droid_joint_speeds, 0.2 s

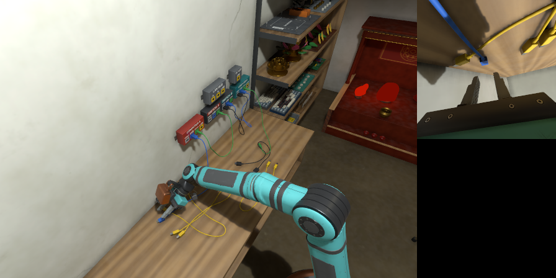R joints -2 15 105 62 60 -107, 803 194 55, 21 78 -60, -96 26 0, 32. Camera 213 449 1037, 52 -51 -68, -73 -68 -6

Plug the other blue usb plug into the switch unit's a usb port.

[-0.03, 0.05, 0.07, 0.08, -0.09, -0.10, 0.71]
